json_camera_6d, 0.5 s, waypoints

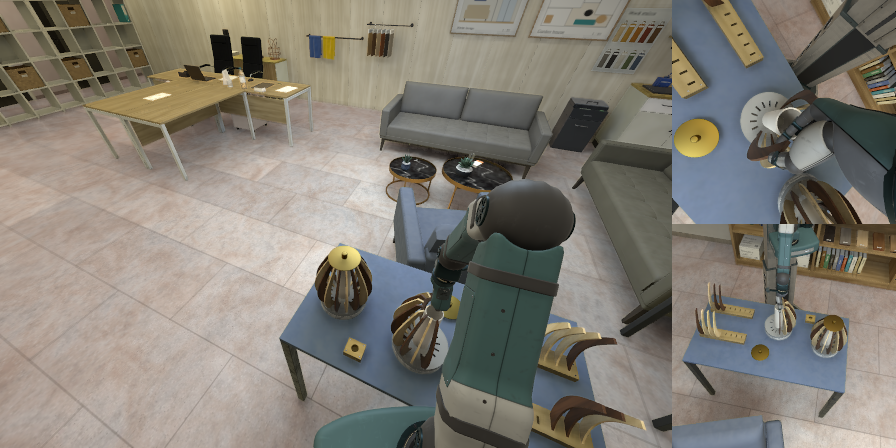R 324 235 849, 11 20 97, -14 97 -19, 4, tips 15 31 124, 16 61 126, 5 40 64. Base. Camera 1820, 0 -75 -66
{"arm": {"position": [0.324, 0.235, 0.849], "rotation": [0.984, 0.118, -0.132, -0.141, 0.972, -0.188], "gripper": 0.004, "thumb": [0.015, 0.031, 0.124], "index": [0.016, 0.061, 0.126], "middle": [0.005, 0.040, 0.064]}, "base": [0.000, 0.000, 0.000]}

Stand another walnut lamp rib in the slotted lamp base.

{"arm": {"position": [0.325, 0.236, 0.860], "rotation": [0.984, 0.117, -0.132, -0.141, 0.972, -0.188], "gripper": 0.000, "thumb": [0.016, 0.044, 0.120], "index": [0.018, 0.048, 0.122], "middle": [0.005, 0.040, 0.064]}, "base": [0.000, 0.000, 0.000]}
